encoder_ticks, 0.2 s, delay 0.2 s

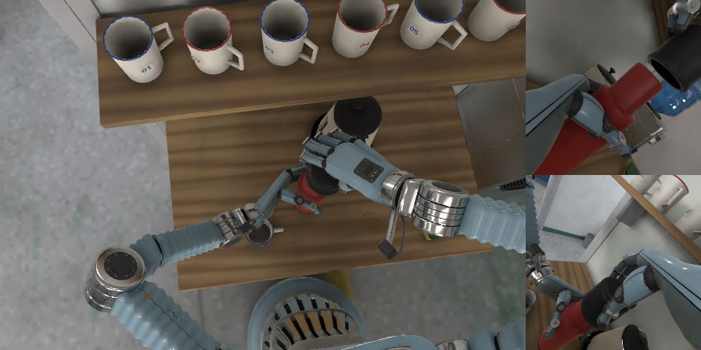R joints 148 78 -114 128 -82 35 -139, 460 -21 368, 0 0 -100, 74 67 0, 69, tips 16 48 129, 25 133 128, 7 135 127, -11 128 123, -27 131 107. L joints 86 66 -114 117 -99 -41 -99, 457 -29 203, -44 -90 -3, -90 44 0, 61, tips 16 -41 130, 25 -118 128, 6 -118 128, -11 -123 123, -27 -150 108. Torso joints 325. Camera 302 127 1153, 22 -2 -98, -13 -99 0
3727,2938,756,3510,1114,2450,466,69,16,48,129,25,133,128,7,135,127,-11,128,123,-27,131,107,3026,2795,748,3374,924,1580,925,61,16,-41,130,25,-118,128,6,-118,128,-11,-123,123,-27,-150,108,325

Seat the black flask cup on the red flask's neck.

3727,2938,756,3510,1113,2450,467,55,17,62,129,24,115,128,7,124,126,-11,126,123,-27,131,107,3029,2782,758,3382,934,1597,911,46,18,-54,131,24,-102,125,6,-109,126,-11,-119,122,-27,-150,108,326
